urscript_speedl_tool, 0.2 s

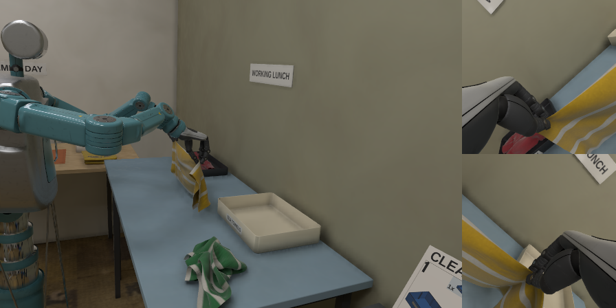R -91 340 1257, 22 97 9, 90 -24 37, 0, tips 16 33 124, 22 46 124, 7 47 125. L -235 340 1610, 22 97 9, -89 24 -38, 0, tips 14 -36 125, 20 -49 125, 5 -50 125. Base. Camera 551, 1 24 97, 100 -5 0

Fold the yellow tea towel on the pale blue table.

speedl(in_tool([0.026, -0.095, 0.056, -0.08, 0.00, 0.00]), a=5) # right
rq_move(255) # right
set_thumb([0.000, 0.000, 0.000]) # right
set_index([0.000, 0.000, 0.000]) # right
set_middle([0.000, 0.000, 0.000]) # right
speedl(in_tool([-0.027, 0.095, 0.053, 0.08, 0.00, 0.00]), a=5) # left
rq_move(254) # left
set_thumb([0.000, 0.000, 0.000]) # left
set_index([0.000, 0.000, 0.000]) # left
set_middle([0.000, 0.000, 0.000]) # left
set_base([0.000, 0.000, 0.00])
